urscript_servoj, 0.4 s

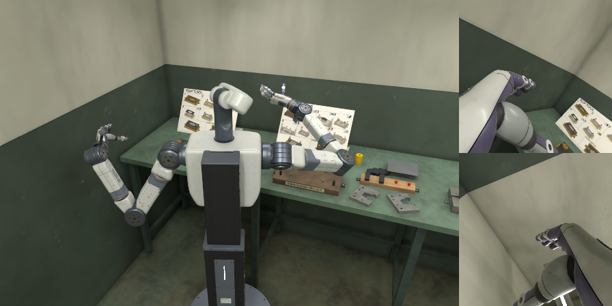R joints 45 60 -27 110 -23 20 -8, 600 -218 454, 81 24 54, -22 97 -9, 96, tips 15 -12 123, 21 106 124, 4 106 125, -13 107 122, -28 104 102. L joints -5 29 95 131 90 -88 49, 268 519 355, 84 -49 -23, -54 -79 -28, 96, tips 15 12 123, 21 -106 124, 4 -106 125, -13 -107 122, -28 -104 102. Torso joints 699. Base. Camera -1174 -109 1075, 87 6 -50, 6 -100 -3
servoj([0.7823, 1.0423, -0.4765, 1.9144, -0.3952, 0.3554, -0.1387]) # right
rq_move(0) # right
set_thumb([0.015, -0.012, 0.123]) # right
set_index([0.021, 0.106, 0.124]) # right
set_middle([0.004, 0.106, 0.125]) # right
set_ring([-0.013, 0.107, 0.122]) # right
set_little([-0.028, 0.104, 0.102]) # right
servoj([-0.0894, 0.5106, 1.6538, 2.2782, 1.5702, -1.5381, 0.8510]) # left
rq_move(0) # left
set_thumb([0.015, 0.012, 0.123]) # left
set_index([0.021, -0.106, 0.124]) # left
set_middle([0.004, -0.106, 0.125]) # left
set_ring([-0.013, -0.107, 0.122]) # left
set_little([-0.028, -0.104, 0.102]) # left
set_torso([0.699])
set_base([0.000, 0.000, 0.0000])

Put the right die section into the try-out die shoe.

servoj([0.6976, 1.2720, -0.5427, 1.9537, 0.1149, -0.0286, 0.4426]) # right
servoj([-0.0899, 0.5137, 1.6547, 2.2785, 1.5704, -1.5384, 0.8542]) # left
